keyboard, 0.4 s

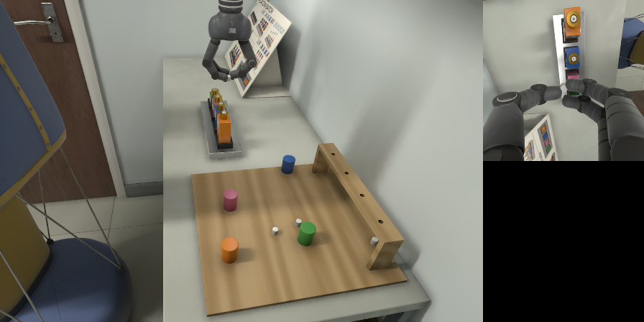R -17 366 842, 0 100 -1, -100 0 -3, 2, tips 0 -14 159, 15 12 161, -15 9 159. Base. Camera 531, 3 62 78, 100 -5 0

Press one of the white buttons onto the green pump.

> a38 f8 w74 q7 l1 x2
